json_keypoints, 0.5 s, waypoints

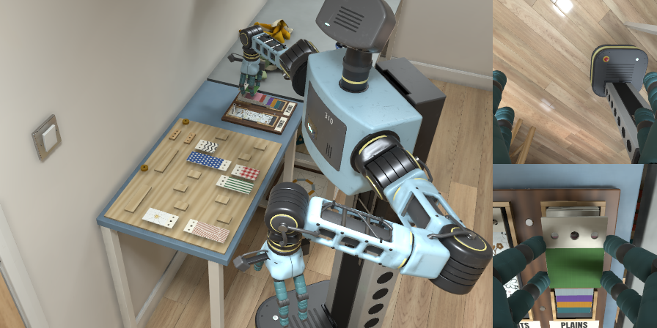R 23 -723 66, 0 -1 -100, -66 -75 1, 45, tips 18 -31 131, 19 31 131, -19 31 131, -19 -31 131. L 384 369 397, 0 0 -100, 0 -100 0, 112, tips 19 66 131, 19 -66 131, -19 -66 131, -19 66 131. Base. Camera 676 936 1288, -27 -69 -67, -94 35 2
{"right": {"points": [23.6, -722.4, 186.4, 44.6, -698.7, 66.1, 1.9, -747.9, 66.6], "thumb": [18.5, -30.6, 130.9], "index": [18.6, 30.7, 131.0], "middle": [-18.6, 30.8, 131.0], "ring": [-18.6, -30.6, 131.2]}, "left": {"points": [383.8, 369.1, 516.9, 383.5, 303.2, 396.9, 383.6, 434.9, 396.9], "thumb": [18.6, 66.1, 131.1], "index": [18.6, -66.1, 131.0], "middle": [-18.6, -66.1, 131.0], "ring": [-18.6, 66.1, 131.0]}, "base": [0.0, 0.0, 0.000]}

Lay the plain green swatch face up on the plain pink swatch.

{"right": {"points": [24.1, -721.2, 181.9, 40.2, -703.1, 61.7, 7.3, -741.0, 62.1], "thumb": [18.5, -18.2, 128.2], "index": [18.6, 10.7, 126.1], "middle": [-18.6, 10.7, 126.2], "ring": [-18.6, -10.4, 126.3]}, "left": {"points": [383.8, 369.4, 516.8, 383.4, 303.5, 396.8, 383.5, 435.2, 396.8]}, "base": [0.0, 0.1, 0.000]}
